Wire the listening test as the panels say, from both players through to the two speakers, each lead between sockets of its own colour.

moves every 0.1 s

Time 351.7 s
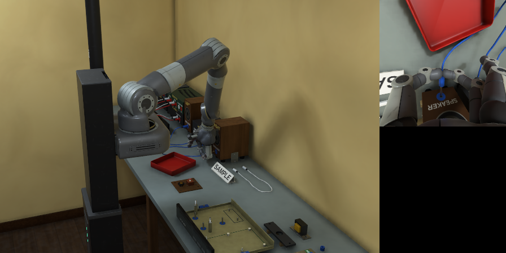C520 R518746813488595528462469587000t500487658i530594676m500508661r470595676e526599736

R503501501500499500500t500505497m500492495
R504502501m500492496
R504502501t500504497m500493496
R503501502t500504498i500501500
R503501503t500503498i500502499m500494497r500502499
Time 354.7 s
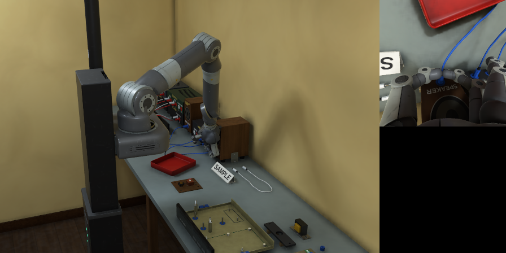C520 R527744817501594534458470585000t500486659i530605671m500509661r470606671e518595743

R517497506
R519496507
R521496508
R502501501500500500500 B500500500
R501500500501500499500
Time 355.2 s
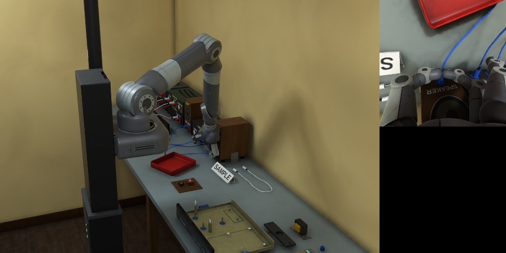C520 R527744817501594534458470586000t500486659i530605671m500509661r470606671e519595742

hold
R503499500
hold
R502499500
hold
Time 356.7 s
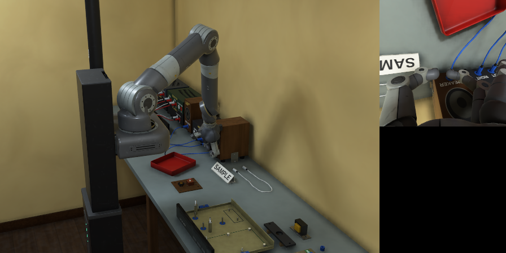C520 R527737804503595532461472588014t500480658i530624657m500518660r470625657e515583738

R510485438492507501500
R513492436490508502500
R520499436490510503500
R526504438490510503500
R533509442491509503500
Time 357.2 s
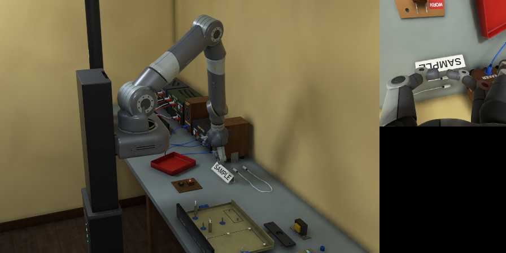C520 R537734769504599516476486596014t500480658i530625657m500518660r470625657e520574724

R539512447492509503500
R546513453493508502500
R551513458494507502500
R555512464495506502500
R558512469497504501500
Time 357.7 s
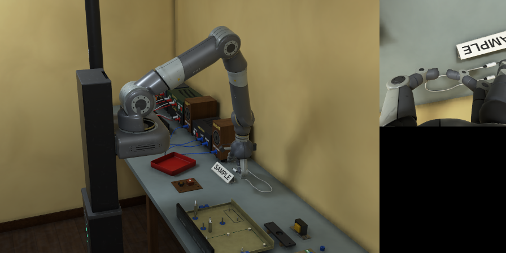C520 R562741744501600503491497600014t500480658i530625657m500518660r470625657e535584705

R556510475498502500500
R549508480
R539505487
R528504491
R519502495
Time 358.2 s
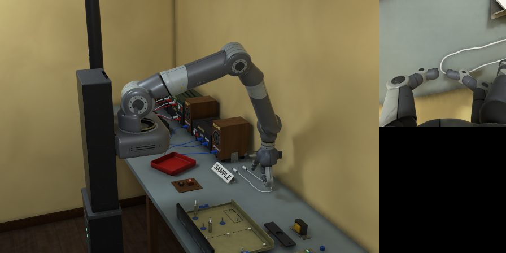C520 R587745734500600501493499600014t500480658i530625657m500518660r470625657e543596694

R511501497
R505500499
R501500500
hold
hold
hold
R500500500
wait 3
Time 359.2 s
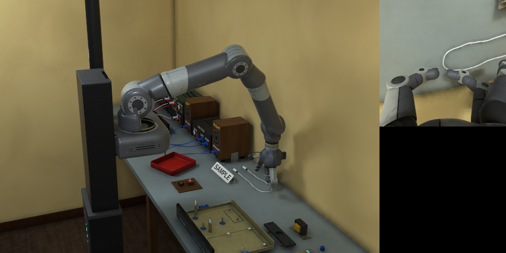C520 R590745734501600501493499600014t500480658i530625657m500518660r470625657e544597694

R498502501500502500500
R496505502500504500500
R495511502500507500500
R495516502500509501500
R496518501500507501500
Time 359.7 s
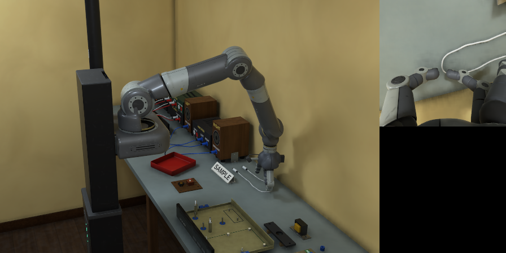C520 R588750734500600501503499600014t500480658i530625657m500518660r470625657e544600696

R497517501500505500500t500504500m500496500
R498513500t500505500
R499508500t500505500m500496500
R500504500t500504500m500496500
Rt500503500m500496500
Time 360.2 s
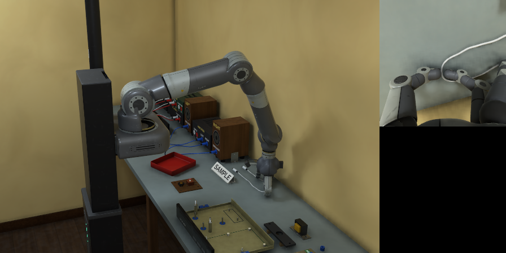C520 R587755735500600501507499600005t500485658i530625657m500513660r470625657e545604698

Rt500503500m500496500
Rt500503500m500496500
R500500501t500503500m500496500
Rt500503501m500496501
R499499500t500504500m500495500
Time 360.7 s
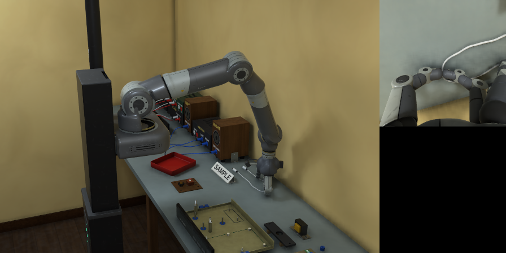C520 R587755735500600501507499600000t500488658i530625657m500508660r470625657e545604698

Rt500504500m500495500
R500498500t500505499m500494499
R500497500t500503498i500499501m500494497r500498502
R500497500t500506495i500493506m500489493r500493506
R500497500t500509494m500485491
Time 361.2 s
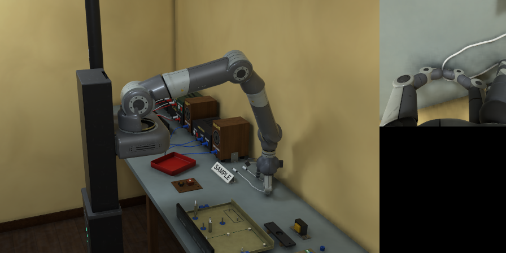C520 R587754735500600501507499600000t500489659i530623658m500508662r470623658e545603698

Ri500492506m500486491r500493506
Ri500492506r500492506
Ri500492506r500492506
Ri500492505r500492506
R500500499i500492505r500492505
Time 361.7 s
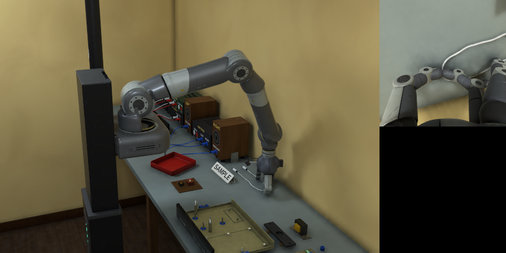C520 R587754735500600501507499600000t500489659i530611668m500507662r470612668e545603698

R500500496i500492505
R499500490i500492505r500497502
R497501482i500492505r500494503
R495502475i500492505r500494503
R494502469r500495503
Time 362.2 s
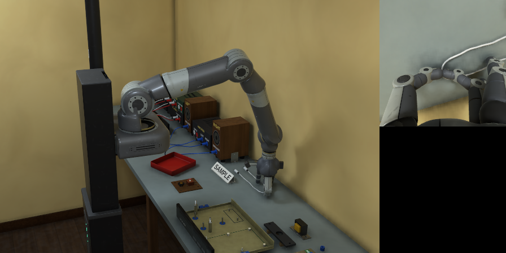C520 R586753728500600502507498600000t500489659i530605672m500507662r470605671e545601693

R494502466i500494503r500494503
R494502466i500496502r500494503
R494502466i500496502r500495503
R494503466i500495503r500494503
R494503465
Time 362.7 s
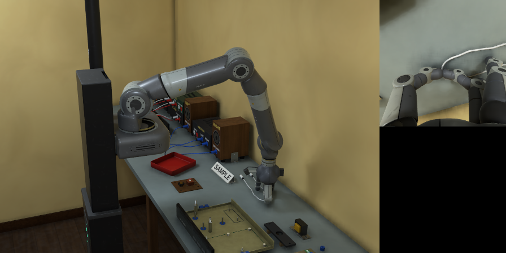C520 R583753711500600503507497600000t500489659i530604672m500507662r470603673e545597682

R494502465i500495503r500495502
R493502465i500496502r500495503
R494503467r500494503
R495503471
R496503478r500495502
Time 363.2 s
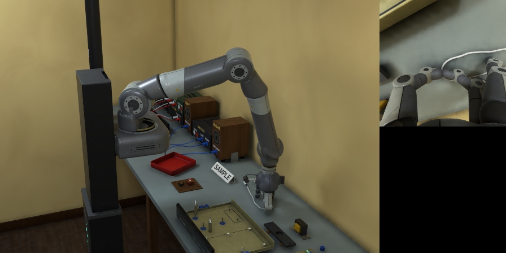C520 R581753694501600503507497600000t500489659i530603673m500507662r470602673e544595670

R496503486i500495502r500495502
R498503493r500494503
Ri500494503r500493504
R499503498i500493504
Ri500492504r500493503
Ri500494503r500496502
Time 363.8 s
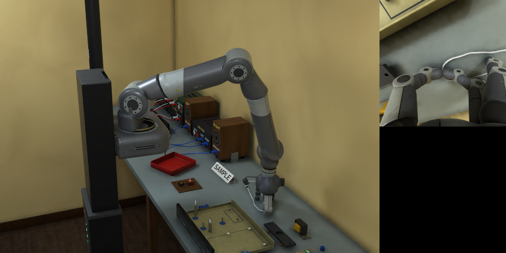C520 R580753691501600504507496600000t500489659i530602673m500507662r470601673e543595668

R499502498t500505496i500501499m500492494r500502499
R499501498t500497498i500513492m500502497r500513492
R499496499t500492498i500511493m500509498r500511493
R500490502t500491499i500519486m500510499r500510494
R500489504499497500500i500514489r500514489
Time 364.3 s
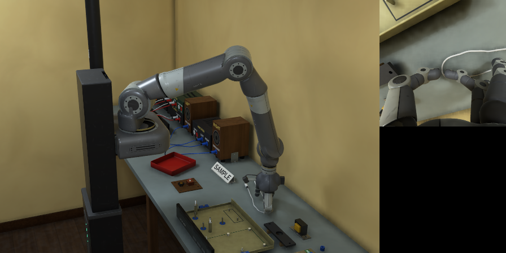C520 R580751690500600502506498600010t500482657i530618662m500515660r470615665e543593669

R498491507500493500500i500510492
R496490518500484501500t500499500m500501500r500506495
R494487530500475501500
R492487540500467501500r500505496
R490489545501462501500r500503497
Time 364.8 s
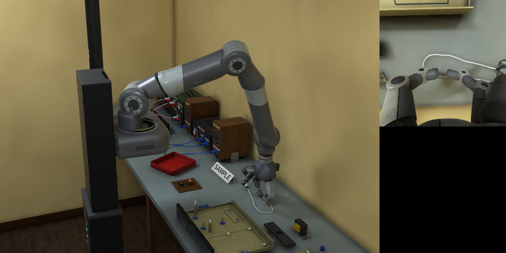C520 R577745705498600502463498593014t500480657i530624657m500518660r470624658e541589672

R490492546501459502500
R490494545501458502500
R490496546501458502500
R490498546501459501500
R490500545501460501500
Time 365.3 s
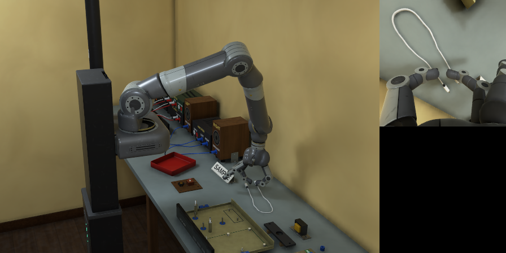C520 R571742730494600500407495538014t500480657i530624657m500518660r470625657e543592681

R490503542500463502500
R491506535500469502500
R493508527501476501500
R496507516501484500500e503512508
R498506507500492500500
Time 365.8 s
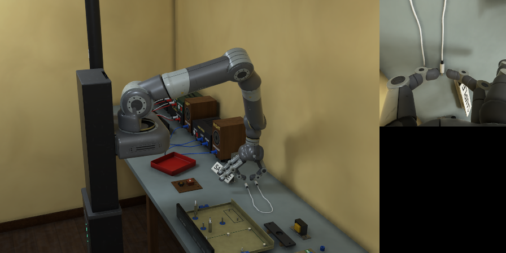C520 R567745745493600497401492491014t500480657i530624657m500518660r470625657e545600690

R500503502500497500500
hold
hold
hold
hold
R499502498
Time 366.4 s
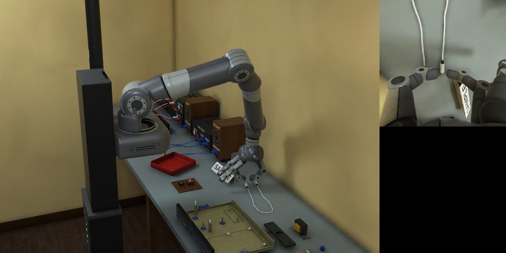C520 R567746745492600497401492490014t500480657i530624657m500518660r470625657e545601691

R499504496501500500500
R499508493
R499512492502499499500
R499515494
R499515496t500504500m500496500
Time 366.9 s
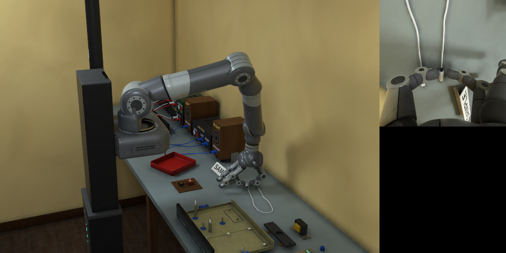C520 R566752742493600499401493489014t500480657i530624657m500518660r470625657e546603689

R500512498t500505500m500495500
R500508499m500495500
R500503500t500504500m500495500
Rt500503500m500495500
Rt500503500m500495500
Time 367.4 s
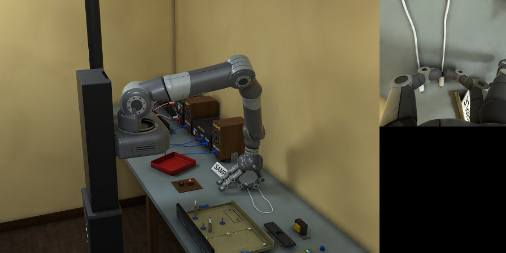C520 R566755742493600499401493489001t500486658i530624657m500510660r470625657e547606690

Rt500504500m500496500
R500499500t500500499m500498498
R500498500t500503498i500496504m500494497r500496504
R500494500i500493506r500493506
R500489500i500493506m500494497r500493506
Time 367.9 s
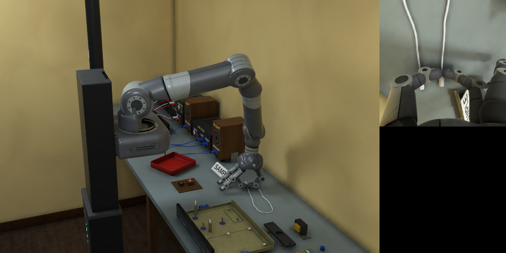C520 R566753742493600499401493489000t500487658i530620661m500508660r470620661e547605689

R500485500t500504498i500495504m500494497r500495504
R500484500i500494504m500493496r500494505
R500487499t500505498i500494505m500492496r500493505
R500490500t500505497i500493505m500492495
Rt500506497i500493505m500491495r500497502
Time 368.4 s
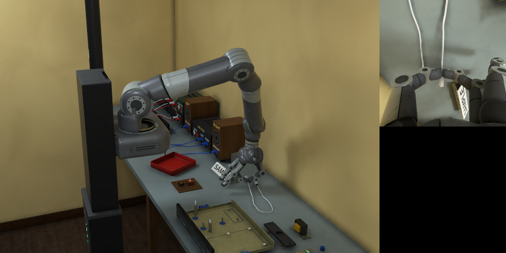C520 R566746742493600499401493489000t500487658i530611668m500508660r470611668e545599688

Ri500498501m500490494r500495503
R500500500t500507496i500503498m500489493r500494504
Ri500505497m500488493r500493504
R500498500i500503498r500494504
R500492500
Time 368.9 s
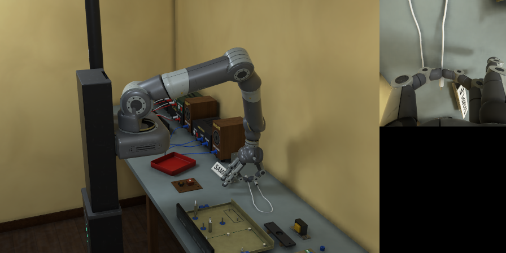C520 R566746742493600499401493489000t500487658i530609670m500508660r470604672e545599688

R501483500500501500500r500495502
R503467502500506500500i500499501r500498501
R505451505500512500500
R509438508500519500500r500497501
R511431510500524501500r500497501e481462489
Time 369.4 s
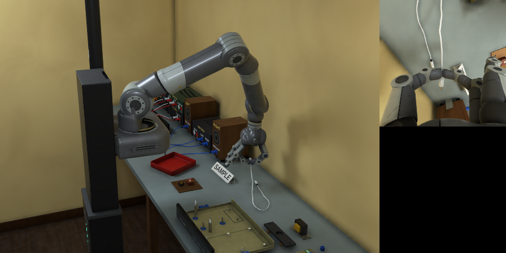C520 R569721745494600501401494511000t500487658i530606671m500508660r470599675e539584684

R513427512500527501500
R514427511500527501500r500497501
R513427512500527501500
R513427512500527500500
R513427511500527500500
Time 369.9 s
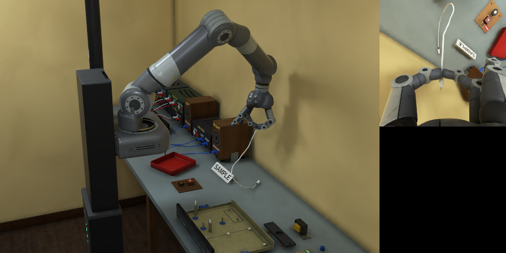C520 R576681751495600504419494558000t500487658i530606672m500508660r470595676e525565682

R513427512500527501500
R513427512499527501500
R514427512499527501500
R512427510500524501500e486489509
R510427508500519500500e488492508
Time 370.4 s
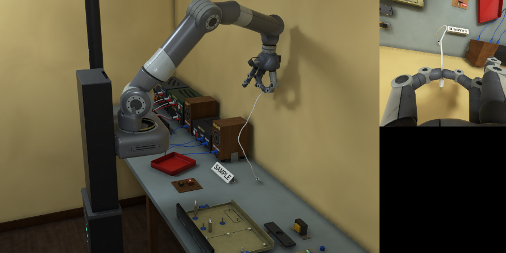C520 R583641757497600506455493589000t500487658i530606672m500508660r470595676e514554687

R507428504499512500500
R502430504500506500500
R497440504
R493452505
R489470508499500501500
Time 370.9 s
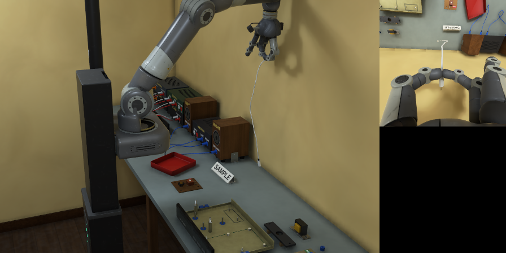C520 R582609760498600507462493592000t500487658i530606672m500508660r470595676e508550692

R484485512
R479495515
R474498518
R470500520
R466500524
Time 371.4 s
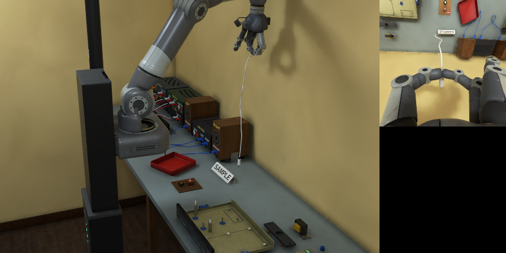C520 R568607769497600506463493593000t500487658i530606672m500508660r470595676e502547694

R461499528
R457499530
R451499533
R447499536
R443499540
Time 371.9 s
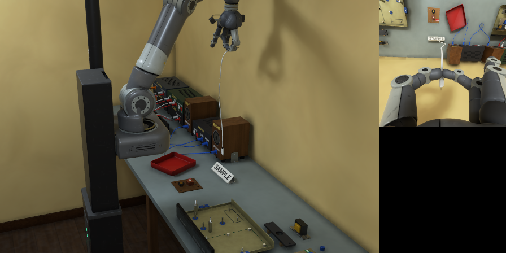C520 R542606787497600506463494593000t500487658i530606672m500508660r470595676e493543698

R441500542e490498513
R440500542e493500516
R440499542e493503520
R439499542e493505524
R438499543e493507527
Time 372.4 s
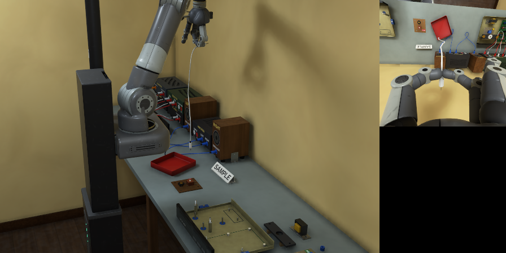C520 R508606811498600505463494593000t500487658i530606672m500508660r470595676e488544709

R439499543e493509531
R441500541e492512534
R444500539501500500500e490513534
R447500536502500500500e487514533
R451499533503500500500
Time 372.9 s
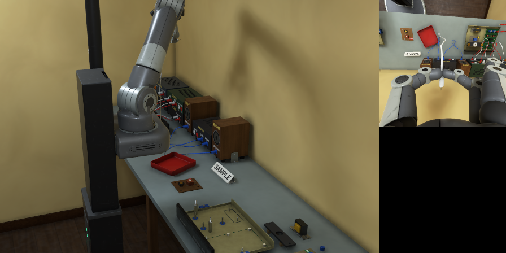C520 R477606832498600506463493593000t500487658i530606672m500508660r470595676e482551728

R456499530503500500500
R461499527503500501500
R465500524504500501500
R470499521504500500500
R474499517503500500500
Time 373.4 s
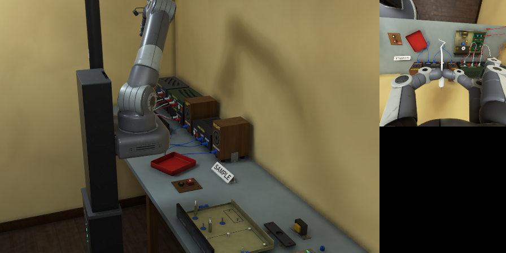C520 R457606846498599511463489592000t500487658i530606672m500508660r470595676e473558741

R479502514
R484507513
R490519510
R495533508
R503547507499499500500
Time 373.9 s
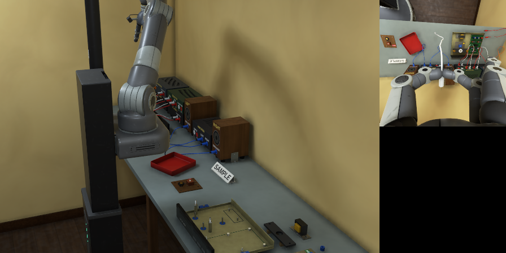C520 R450617852498599512463488592000t500487658i530606672m500508660r470595676e470562747

R510558509e518514508
R514564511499500501500e522518509
R518563512501500502500
R519563512504499503500
R521563512506499503500
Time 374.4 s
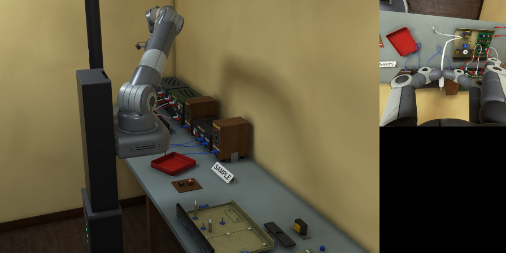C520 R459652858495599513462486592000t500487658i530606672m500508660r470595676e481572753

R523561513508500504500
R524561515510499505500e534523500
R525561515511499505500e536528500
R526561515512499504500e534531500
R525560515512499504500
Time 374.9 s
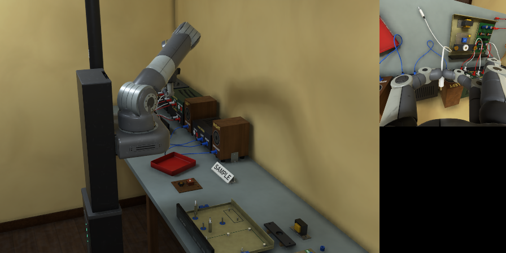C520 R471686867487594530463467587000t500487658i530606672m500508660r470595676e497586754

R525560515511499505500
R526560516511500504500
R528561516510500504500
R527561516508499503500
R526561515506500502500
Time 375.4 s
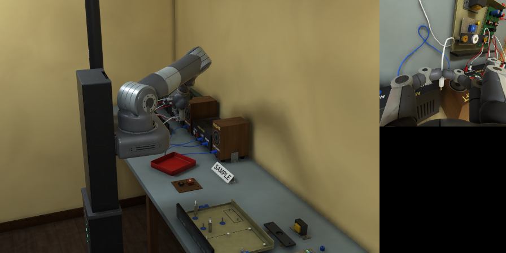C520 R485719876479587544465451580000t500487658i530606672m500508660r470595676e509612757

R524557514
R522551513
R517541509501500499500
R513531506
R508520504
